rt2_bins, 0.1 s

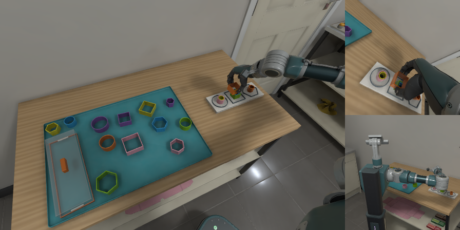R 436 -494 926, 0 0 -100, 90 -44 0, 39, tips 15 19 124, 24 73 125, 6 73 125, -10 42 56, -22 42 51. Base. Camera 289 151 1493, 36 -47 -80, -77 -64 3

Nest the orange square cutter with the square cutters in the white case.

0 126 120 124 127 128 129 190 128 128 128 128 128 128 128 128 128 128 128 128 128 128 128 128 128 128
